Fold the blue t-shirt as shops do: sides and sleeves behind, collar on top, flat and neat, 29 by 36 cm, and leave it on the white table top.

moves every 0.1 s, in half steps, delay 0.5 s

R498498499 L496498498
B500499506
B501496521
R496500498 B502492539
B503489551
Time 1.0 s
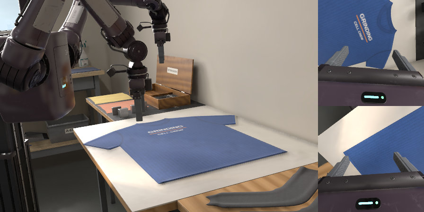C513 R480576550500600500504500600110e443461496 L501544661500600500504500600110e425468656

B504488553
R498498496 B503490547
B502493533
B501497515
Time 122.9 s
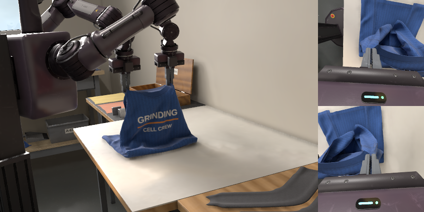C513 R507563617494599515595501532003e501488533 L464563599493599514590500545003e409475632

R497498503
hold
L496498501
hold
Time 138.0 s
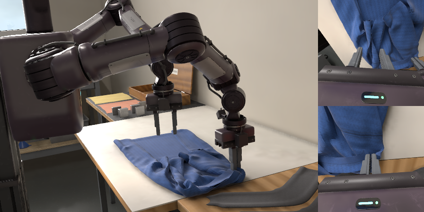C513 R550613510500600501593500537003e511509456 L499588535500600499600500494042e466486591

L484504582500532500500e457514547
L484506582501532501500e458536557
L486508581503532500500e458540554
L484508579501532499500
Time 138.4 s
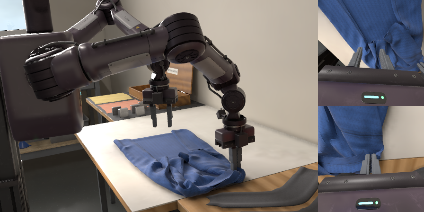C513 R550613510500600501593500537003e511509456 L496587554500600499596500472042e455485606

L484510577500532500500
L484510574501530501500e461530534
L485512572503528500500e464534532
L487514571501528499500e464524523
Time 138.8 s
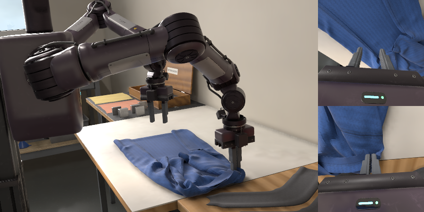C513 R550613510500600500593500537003e511509456 L493588572500600500586500449042e444488617

L487516568500528500500
L487516565500528500500
L488516561503526500500e475530517
L488516558503524500500
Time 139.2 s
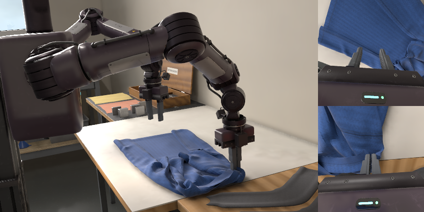C513 R550613510500600500593500537003e511509456 L491591588500600499574500432042e433494627

L488518555500522500500
L488518552500522500500e482526510
L489518548501520499500e487524507
L489518545501518499500e489520506
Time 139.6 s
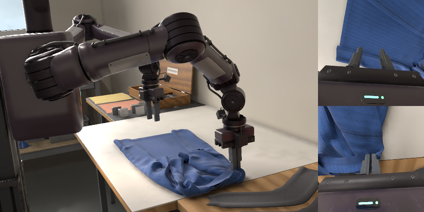C513 R550613510500600500593500537003e511509456 L488594603500600499558499418042e424499632

L492514537501516499500e493518504
L495508520
hold
hold
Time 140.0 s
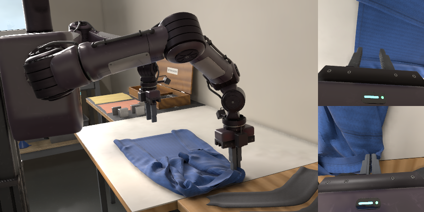C513 R550613510500600500593500537003e511509456 L486599616500600499542500409042e418506635

hold
hold
hold
L500496494
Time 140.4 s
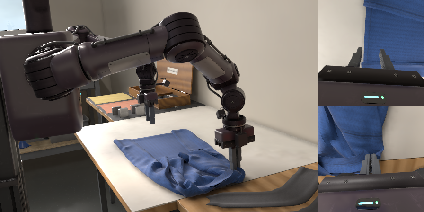C513 R550613510500600500593500537003e511509456 L485602625500600500532500405042e415510636

hold
hold
hold
L499510496
L499520496
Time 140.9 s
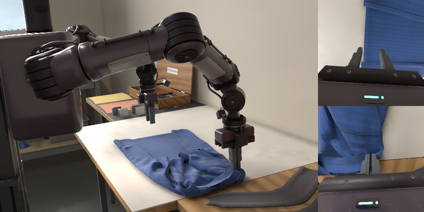C513 R550613510500600500593500537003e511509456 L485602624500600500532500405042e415510636

L499528496
L500532494e517518500
L500534494500500500500e520522500
L499536496e517518500
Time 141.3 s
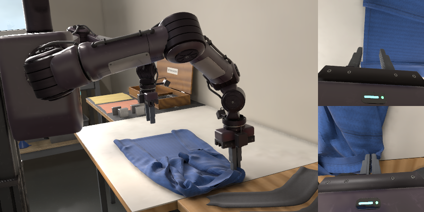C513 R550613510500600500593500537003e511509456 L485602624500600500532500405042e415510636

L499534496e518516498
L499532496500500500500e514518500
L499528496e514518500
L499522496
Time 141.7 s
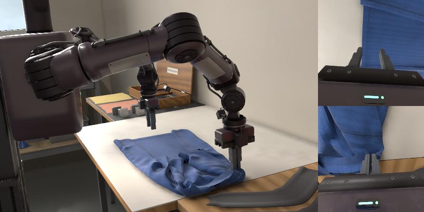C513 R550613510500600500593500537003e511509456 L485609623500600500532500405042e417512636

L499512496
hold
L499498499
hold
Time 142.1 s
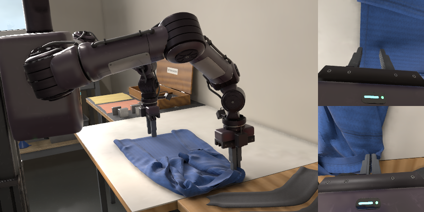C513 R550613510500600500593500537003e511509456 L485617623499600500532500405042e419516636

hold
L499500499
hold
L497502497
L497502497
L497504497
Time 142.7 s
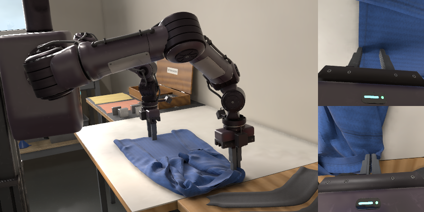C513 R550613510500600500593500537003e511509456 L485620622500600500532500405042e420518636

hold
hold
hold
L497502497
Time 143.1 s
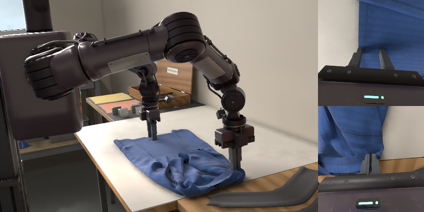C513 R550613510500600500593500537003e511509456 L485620622500600500532500405042e420518636

hold
hold
L497502497500500500497
L497502497500500500496
L497504497500500500508
L499502499500500500497
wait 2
L497504497
L497504497500500500497
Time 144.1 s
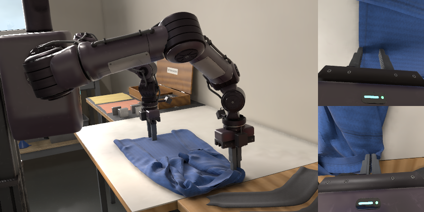C513 R550613510500600500593500537003e511509456 L485620622500600500532500405040e420518636

L497502497
L499502499500500500497
hold
L497502497500500500497
hold
L497504500500500500497
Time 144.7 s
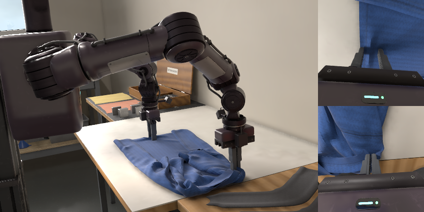C513 R550613510500600500593500537003e511509456 L485620622500600500532500405034e420518636

hold
L496502499500500500497
hold
L499504499500500500497
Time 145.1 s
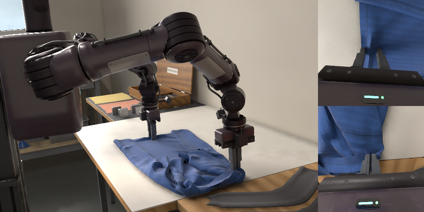C513 R550613510500600500593500537003e511509456 L485620622500600500532500405028e420518636

hold
L496504499501500501497
hold
L496504499499500501497
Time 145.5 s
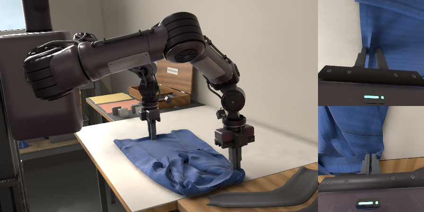C513 R550613510500600500593500537003e511509456 L485620622500600500532500405023e420518636

hold
L497504500500500500497
hold
L496504499501500501497
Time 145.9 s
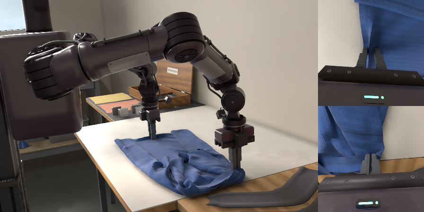C513 R550613510500600500593500537003e511509456 L485620622500600500532500405018e420518636

hold
L497502497500500500497
hold
L497504500
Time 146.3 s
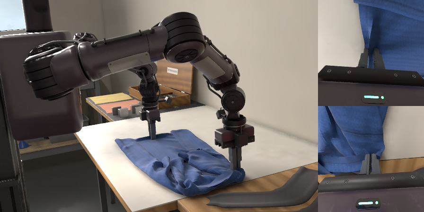C513 R550613510500600500593500537003e511509456 L485620622500600500532500405012e420518636

hold
hold
hold
hold
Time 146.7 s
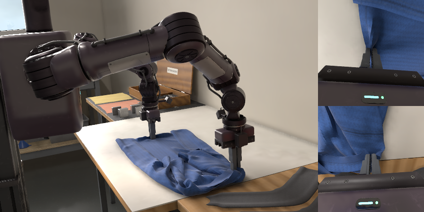C513 R550613510500600500593500537003e511509456 L485620622500600500532500405004e420518636

hold
hold
L497502497
hold
hold
L497504497
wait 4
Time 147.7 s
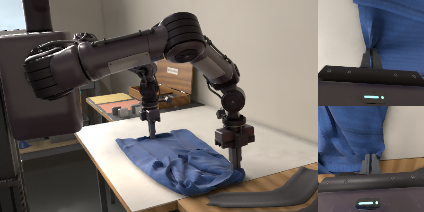C513 R550613510500600500593500537003e511509456 L485620622500600500532500405004e420518636

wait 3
L497502500
R499498501503500500500 L494498503
R496494504507500501500 L492494509
R494494506510498504500 L490490513500498500495
R494494506511498505500 L490488513
R494494506511500505500 L490492513
R494496506514500505500 L490496516
R494496509514500505500 L490496519
R493496507514500505500 L488496519500498500500
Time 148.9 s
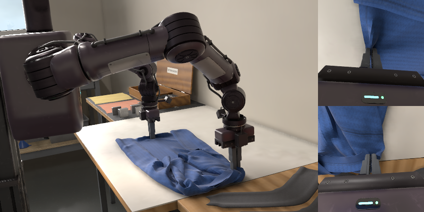C513 R550613511500600502593500537003e511509454 L485620623500600500532500405004e419518637

R492496511516500507500 L486496520
R492496511518500507500 L488496521
R495494511517498505500 L488498521501498501500
R493496510516498507500 L485498521
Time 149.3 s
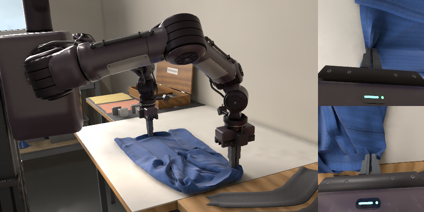C513 R549612513495599512593500537003e511510450 L483618627500600500532500405003e416518637

R493496513518500507500 L485498524
R493496513520500508500 L486498526501498499500
R493496510518500507500 L485498524
R493494510518500507500 L485496524500498500500
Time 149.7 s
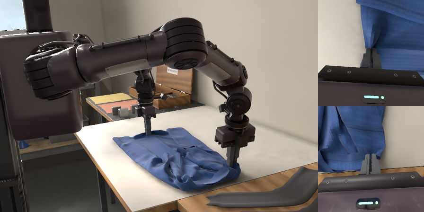C513 R548611516491597524593500537003e511512445 L481618632500600499533499406003e413519637

R493496510518500507500 L485496524
R493496510518500507500 L485498524
R496496510518500507500 L485500524
R494496509518500507500 L483498523
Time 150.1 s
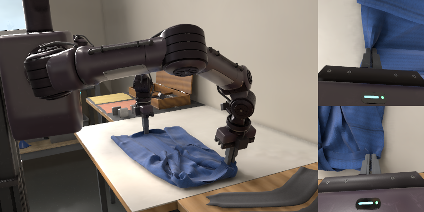C513 R547611519485592537593500537003e510515441 L478618637499600500534500406003e410519638

R494496509518500507500 L483498523500498500500
R493498507517498508500 L486498523
R496498507517498508500 L486500523
R496498507517500505500 L485500521503498500500
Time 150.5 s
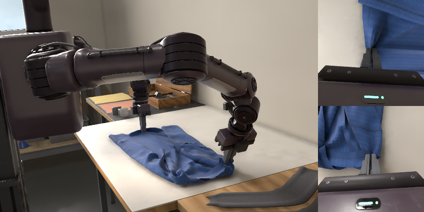C513 R546610522481585549593500537003e510519436 L475618643500600499535500406003e407520638

R494498506517500505500 L486500520
R496496504514500505500 L488498519
R497498503514500505500 L488498519
R496498504514500505500 L488500519
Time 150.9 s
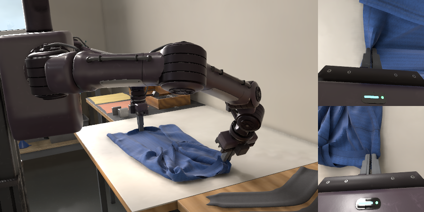C513 R545609524476576560593500537003e509524433 L472618649500600499536499407003e404521638

R496498501513500504500 L489500517500498500500
R499498501511500503500 L489500514
R497500500510500504500 L489500514
R497498500510500504500 L492498511
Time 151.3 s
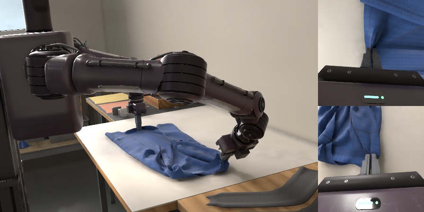C513 R544609526472567569593500537003e508528431 L469618653500600500536500407003e402521638

R497498500 L494498506
hold
hold
hold
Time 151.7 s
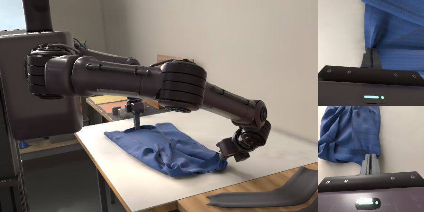C513 R544609528470559575593500537003e508532430 L467619657500600500537500407003e401522637

R499498496500500500540 L499498499501500501540
R499498496500500500540 L499498499500500500540
R500500497500500500540 L499498499500500500540
R500500497499500499538 L496498499500498500540
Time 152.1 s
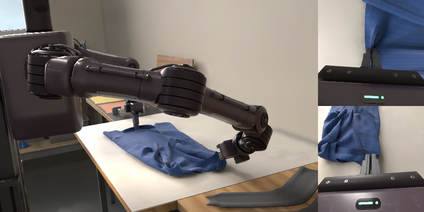C513 R544609528469554578593500537003e507534430 L466619659500600500537500407003e401522637

L497496497500500500538
R497498497500500500500
R497498497
L500498497
hold
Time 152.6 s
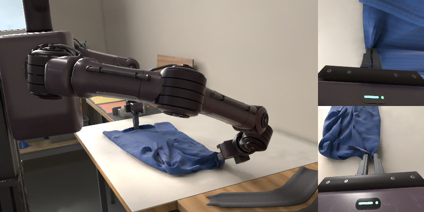C513 R544609528469554578593500537020e507534430 L466619659500600500537500407006e401522637

hold
hold
hold
hold
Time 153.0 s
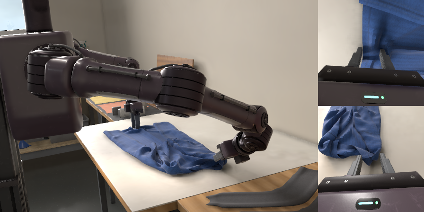C513 R544609528469555578593500537044e507534430 L466619659500600499537500407044e401522637

R503492489499500499500 L500488497
R508482474494500497500 L500474497
R511474466491500497500 L500464497
R511470463491500497500 L497460497
R509470470490500496500 L497464497500496500500
R504470482486500495500 L497472497500490500500
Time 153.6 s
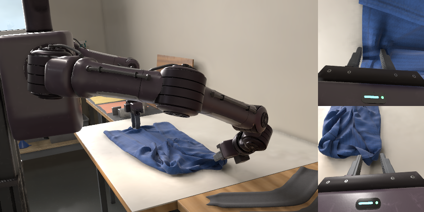C513 R544609528469555578593500537044e507534430 L466619659500600499537500407044e401522637

R500470489484500493500 L499476499497486500500
R498468493482500493500 L499478499494480500500
R494468494480500492500 L500480497494476500500
R491466497480500492500 L500480497494476500500
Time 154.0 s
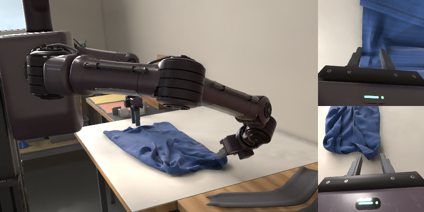C513 R546604522470559575593500537044e507529427 L466612659500600500537500407044e399522637

R491468497480500492500 L497482497494474500500
R490468499480500492500 L497484497494474500500
R486470503480500492500 L497484500494476500500
R483470506480500492500 L497486500494476500500
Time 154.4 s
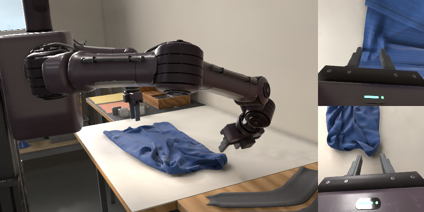C513 R547598519473569567593500537044e507521426 L466607659500600497547498412044e398521637

R483472509480500492500 L497490500496476499500
R482474513482500493500e503482523 L497492500496478499500e506490500
R479476516483500495500e503474537 L497492500494480500500
R479480516483500495500 L500490503496480499500
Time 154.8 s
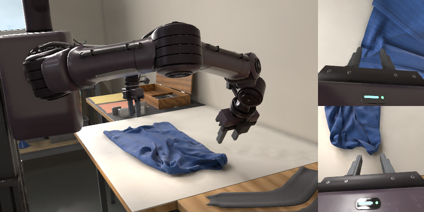C513 R545591519478580556593500536044e506512428 L466604659501600493563494423044e398521637

R479480519486500495500 L497496500497482500500
R479484519487500496500 L497496500497484500500
R485488513493500496500 L497496497497490500500
L497498497
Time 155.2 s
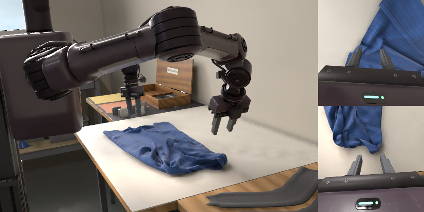C513 R542585522484589544593499536044e507506432 L466602660503599489576491435044e398521637

R497498497500500500500
R500498497
R499498499500500500496 L499498499500500500489
R499500501499504501500 L501494487500496500500
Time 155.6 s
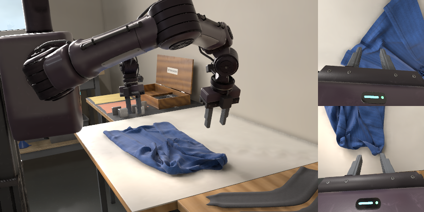C513 R538581526487593533593500536044e507500440 L466601661505599487584489447044e398520637

R503502506496510501500 L507488470501492501500
R504504507496514501500e503502517 L512484459504490501500e500488500
R504504510496516501500 L512482453504488501500e500484497
R504504510494518503500 L515480450504486501500e501484499
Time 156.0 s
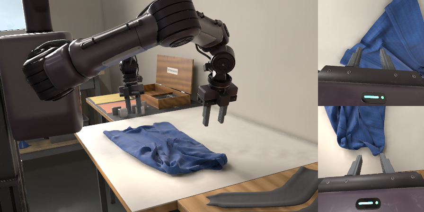C513 R537580527488594532593500536044e507499441 L466601661505599486585488448044e398520637

R506504511494520503500 L513484446503486503500e508484500
R506504511493520502500 L515482445503486503500e511482500
R506504511492520503500 L515482442503486503500
R506506511492522503500 L516480438503484503500
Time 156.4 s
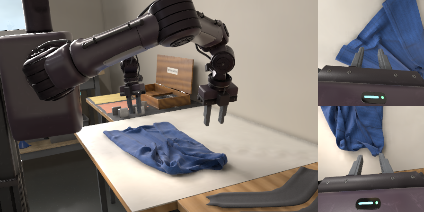C513 R538581528489595530595501531039e507499443 L467600657505599487587489452034e397520637

R504506513492524503500 L515482433503482503500
R506508511492524503500 L516484432503482503500
R506508511492526503500 L517486430503482503500e537478499
R506508511492526503500 L517486428504482504500e538478501
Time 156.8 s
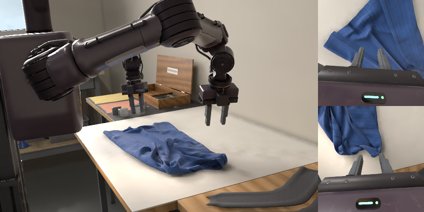C513 R539582531491596527599505516040e508500448 L471596645504600491592493462033e396518637

R506508511492526503500 L516488426506482503500e545472497
R504508513492526503500 L517490425504482501500e548466494
R503508511492528503500 L519492423503480503500
R503508511492528503500 L519496421503480503500
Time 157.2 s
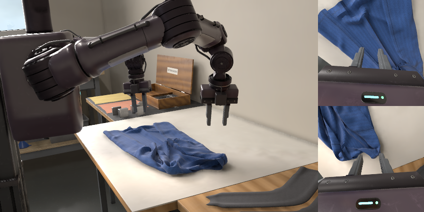C513 R541584535493597522600508497040e509501455 L475592631503600494597496474033e400514637

R503510508493526502500 L519498421501484501500e562462482
R503510508494526500500 L517498419500486500500e559464479
R502510510496526499500 L517498419499486499500e559470477
R502510510497526500500 L516500418499486499500e563480475
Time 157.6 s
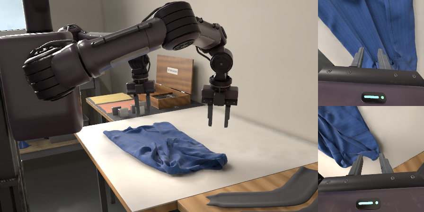C513 R543586538494598517597510477040e509503463 L479590615501600499599499488033e409508636

R502510510497526500500e493504530 L517502419500488500500e566484472
R502512510496526499500e491502533 L517504419500488500500e566486469
R503512508496524499500e493508533 L514502422499486499500e562488465
R502510507494524500500 L514504422499486499500
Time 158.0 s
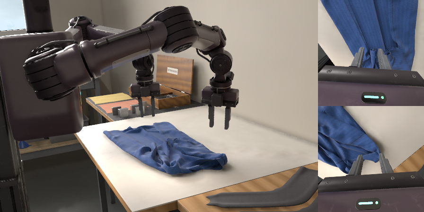C513 R544588541495599512589510456040e508505470 L484590598500600501600500501033e422500632

R500510506496524501500 L512506422499488501500
R500512506497524500500 L512506425499488501500
R500512506496522499500 L512508428500488500500
R500510506496522499500e488504533 L510508429499490499500
